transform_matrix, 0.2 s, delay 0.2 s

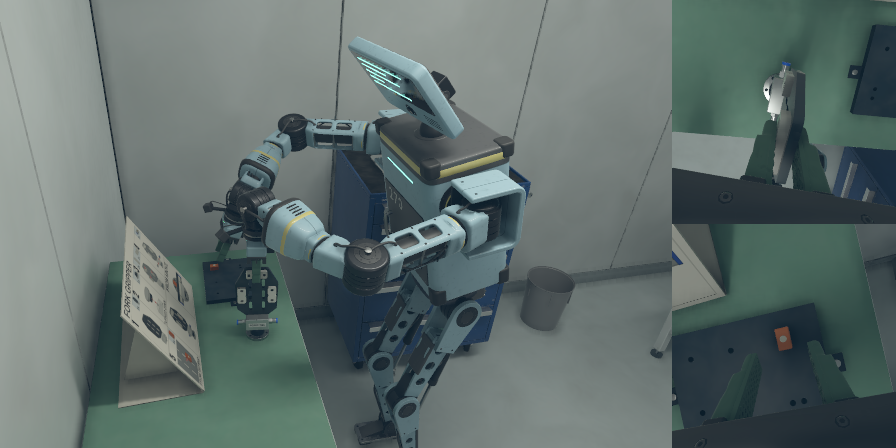R 594 -207 73, 37 -2 -93, -6 -100 0, 46. L 537 92 190, 2 0 -100, -18 -98 0, 16. Camera 734 1199 1008, -30 -81 -51, -95 31 6
right matrix: 0.926 -0.058 0.372 0.594 -0.054 -0.998 -0.021 -0.207 0.373 -0.001 -0.928 0.073; gripper: 0.046
left matrix: 0.984 -0.179 0.019 0.537 -0.179 -0.984 -0.002 0.092 0.019 -0.001 -1.000 0.190; gripper: 0.016

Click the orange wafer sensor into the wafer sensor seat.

right matrix: 0.927 -0.050 0.371 0.609 -0.047 -0.999 -0.018 -0.208 0.371 -0.001 -0.929 0.037; gripper: 0.029
left matrix: 0.983 -0.182 0.011 0.535 -0.182 -0.983 0.000 0.093 0.011 -0.002 -1.000 0.171; gripper: 0.000
